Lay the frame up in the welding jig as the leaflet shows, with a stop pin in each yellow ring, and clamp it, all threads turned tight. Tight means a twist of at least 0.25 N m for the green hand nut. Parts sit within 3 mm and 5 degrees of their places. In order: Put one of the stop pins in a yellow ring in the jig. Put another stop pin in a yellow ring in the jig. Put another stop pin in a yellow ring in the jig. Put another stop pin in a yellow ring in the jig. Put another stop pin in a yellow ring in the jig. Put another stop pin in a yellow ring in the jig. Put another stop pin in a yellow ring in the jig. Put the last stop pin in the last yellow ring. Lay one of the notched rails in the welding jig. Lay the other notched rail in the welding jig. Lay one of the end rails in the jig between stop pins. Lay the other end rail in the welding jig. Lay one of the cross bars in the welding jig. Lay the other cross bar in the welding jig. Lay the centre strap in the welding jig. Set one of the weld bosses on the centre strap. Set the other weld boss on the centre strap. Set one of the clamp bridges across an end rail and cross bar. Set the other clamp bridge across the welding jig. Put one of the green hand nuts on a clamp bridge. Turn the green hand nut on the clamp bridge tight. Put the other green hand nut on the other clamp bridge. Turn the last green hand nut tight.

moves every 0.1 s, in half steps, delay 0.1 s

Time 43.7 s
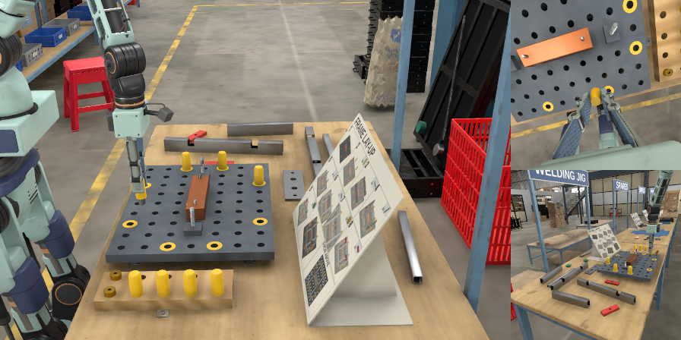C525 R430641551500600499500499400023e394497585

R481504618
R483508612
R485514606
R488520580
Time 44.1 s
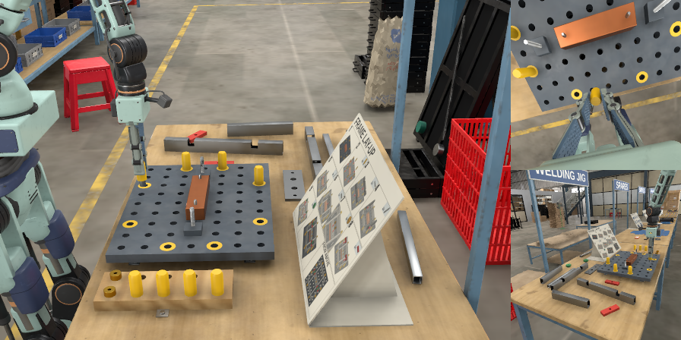C525 R426643576500600499500499400023e389495597

R493524549
R497520522
R498512506
R500504500
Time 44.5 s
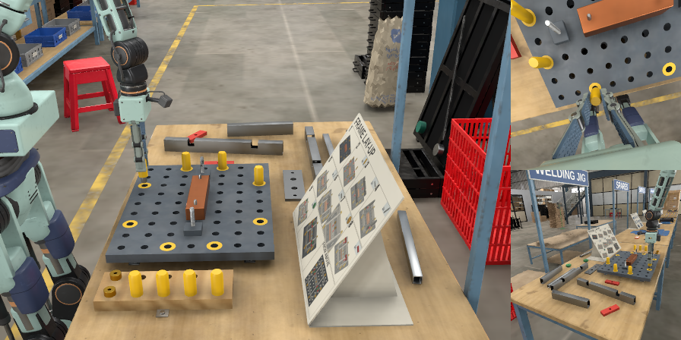C525 R425648586500600499500499400023e391497600

hold
hold
hold
hold
R500502500
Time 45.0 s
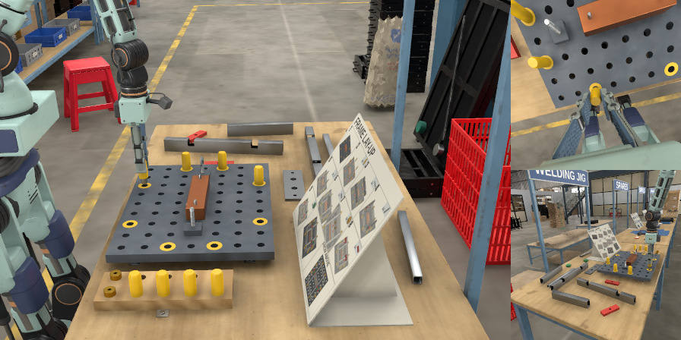C525 R425648586500600500500500400023e392497599

R500506500
R500510500
R500510500
R500510500
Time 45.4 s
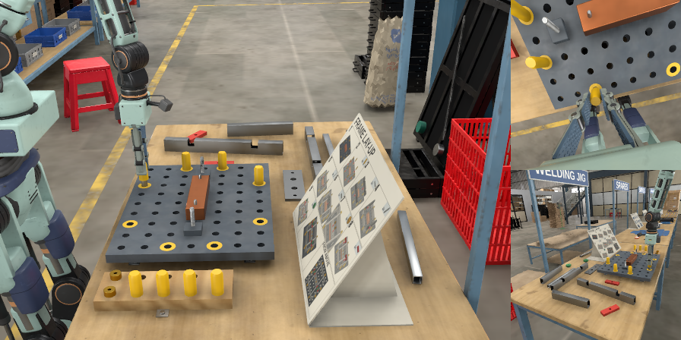C525 R425650586500600500500500400023e394499599

R500510500
R501512498
R501510498
R500510500
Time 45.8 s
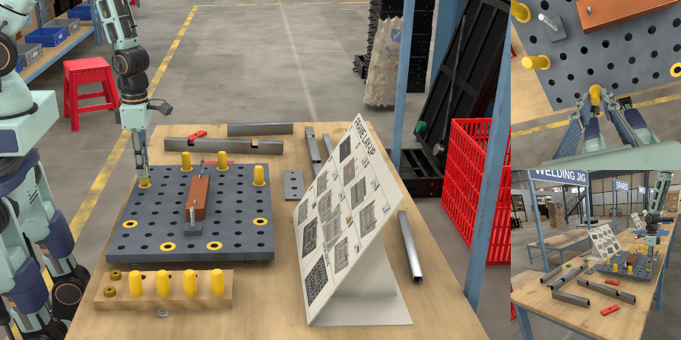C525 R425653586500600500500500400023e397500598

R500510500
R500510500
hold
R500498500
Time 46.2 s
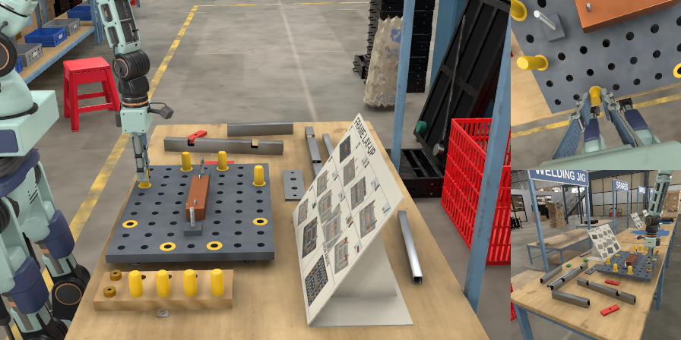C525 R425654586500600500500500400023e398501597

hold
hold
R500500500
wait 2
R500498500500500500514
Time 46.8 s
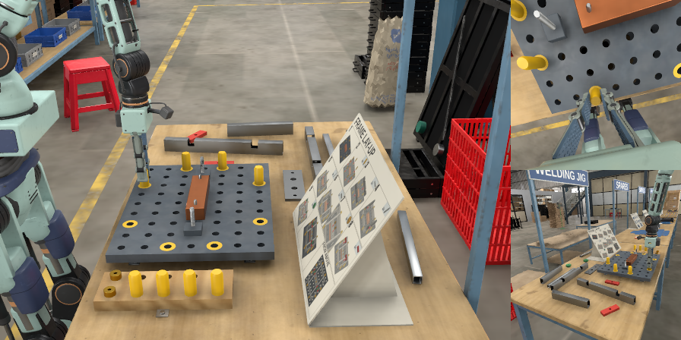C525 R425654586500600500500500400023e398501597

R500500500
hold
hold
hold
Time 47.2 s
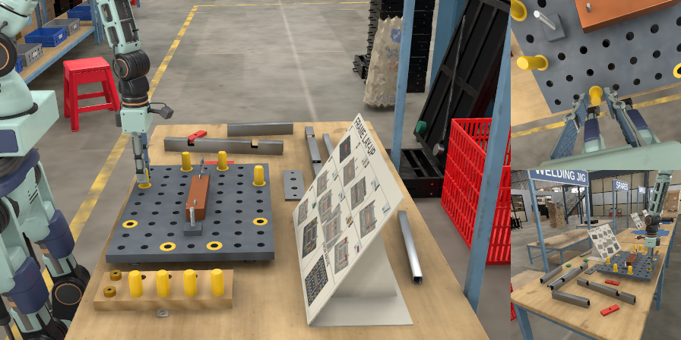C525 R425654586500600500500500400037e398501597

R500492500
R500480500
R501456496
R504432491
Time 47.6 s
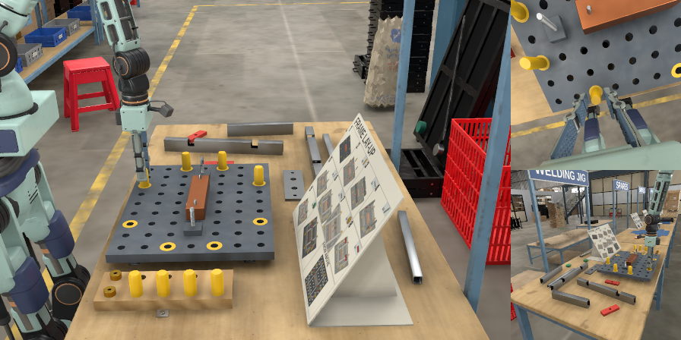C525 R425651586500600500500500400037e393498598

R517430465
R535446429
R548468399
R554488387
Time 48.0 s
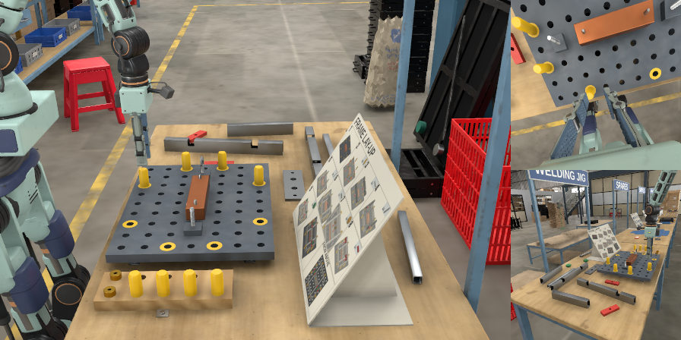C525 R430638575501600500500500400037e388494593

R554498387
R553502388
R553502388e551532458
R554500387e551536455
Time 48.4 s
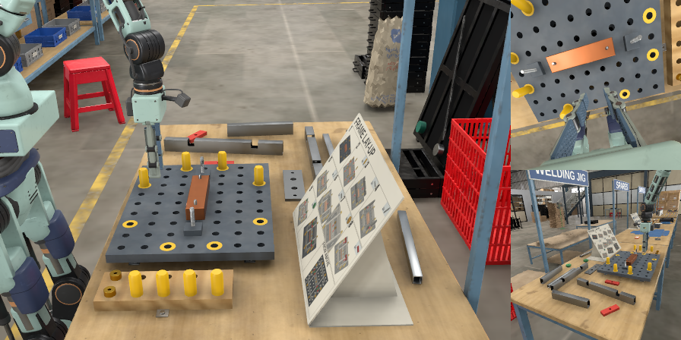C525 R442637550500600500500500400037e399500583

R555500390e547538450
R554500387e545542446
R553500388e543546445
R553500388e540550443
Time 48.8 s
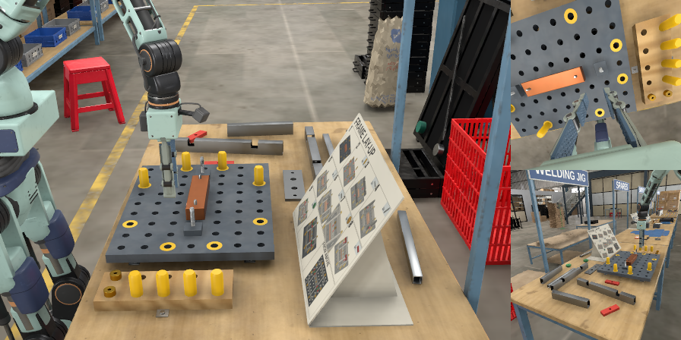C525 R454637526499600500500500400037e410510571

R555502390
R555502390
R555500390
R553500388
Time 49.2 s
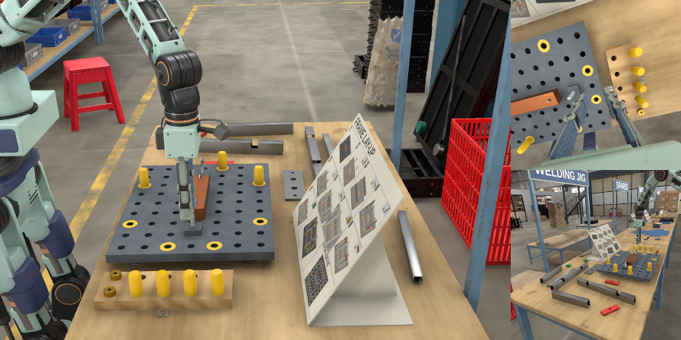C525 R465637501499600500500500400037e418524556

R554508391
R551522394
R539538423
R522550457
